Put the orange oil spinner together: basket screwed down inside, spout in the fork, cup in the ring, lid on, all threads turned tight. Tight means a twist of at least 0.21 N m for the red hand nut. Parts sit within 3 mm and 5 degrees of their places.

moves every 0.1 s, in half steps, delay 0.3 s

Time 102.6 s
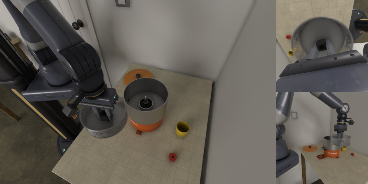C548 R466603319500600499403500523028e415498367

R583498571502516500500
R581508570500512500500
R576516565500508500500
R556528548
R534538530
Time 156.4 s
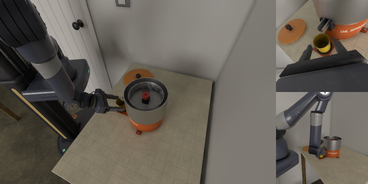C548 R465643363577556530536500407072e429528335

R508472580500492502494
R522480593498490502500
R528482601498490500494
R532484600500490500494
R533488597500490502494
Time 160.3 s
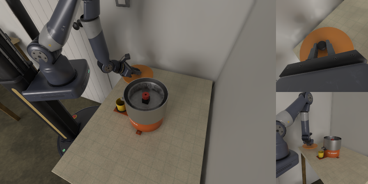C548 R492637420570559541551501414029e453518396

R499402464500520500500
R501412441500522498500
R500434418500522500500
R499456402500520500500
R501478390500520498500
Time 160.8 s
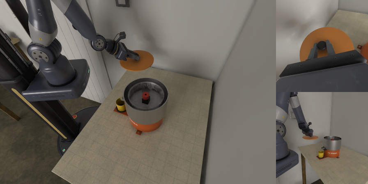C548 R492609415576559528534500406029e418495398

R500492386500522500500
R498498384500522500500
R497498391498520500500
R498500409498514500500
R501500431500508500500
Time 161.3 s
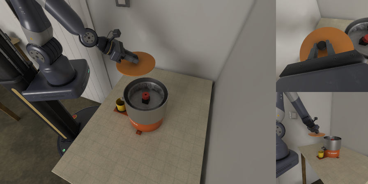C548 R492598389580559512515501401029e404491392

R499500453
R499498472
R499500484
R500500490
hold
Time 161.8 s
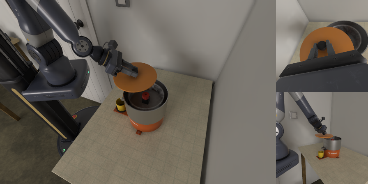C548 R492598367581559503504500400029e406491386

R499498496
hold
hold
hold
R508500488
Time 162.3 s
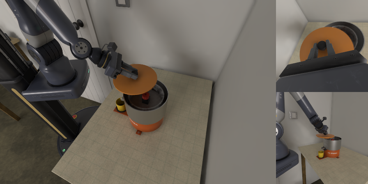C548 R492598365581559503504500400029e406492385

R517502474
R530502455
R537502440
R537502438
R531504449500502498500
R521506469
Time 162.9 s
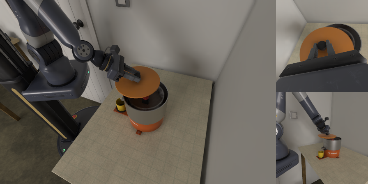C548 R496599359581559503504501400029e410493382

R508510488
R500516498
R498520500
R498518500
R498512500
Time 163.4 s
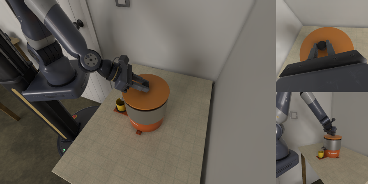C548 R503601348581559503503500400029e417497374

hold
hold
hold
R500502500500500502521
hold
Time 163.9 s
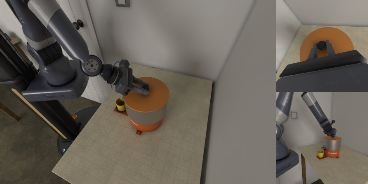C548 R503605348581558503503500400029e419498373

hold
hold
hold
hold
R494496501
R484488501
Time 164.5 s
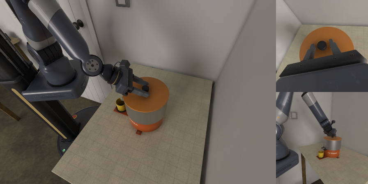C548 R503605348581559503503500400050e419498372

R469476500
R453460499
R442442497
R438428498
R445426499
R453428499
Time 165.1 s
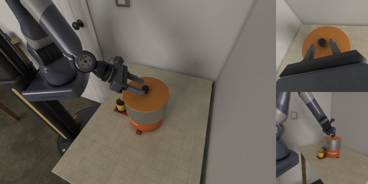C548 R497600348581559503503500400050e412495376

R465442499
R480462500
R490478500
R496488499
R498494498
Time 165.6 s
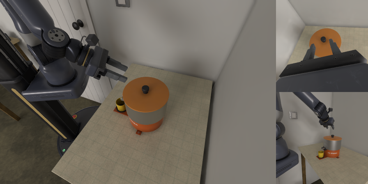C548 R483582348581559503503500400050e392489390

hold
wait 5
R502500500
hold
R500500500
hold
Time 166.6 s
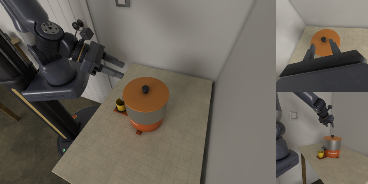C548 R481578348581559503503500400050e390489393

hold
hold
hold
hold
hold
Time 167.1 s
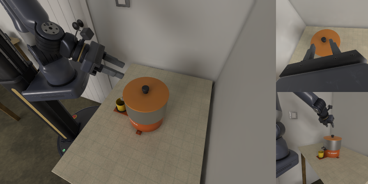C548 R482578348581559503503500400050e390489392

hold
hold
hold
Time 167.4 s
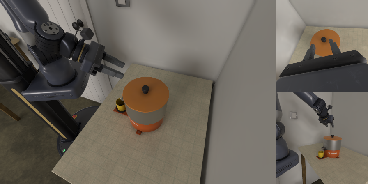C548 R482578348581559503503500400050e390489392

hold
hold
hold
hold
hold
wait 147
done
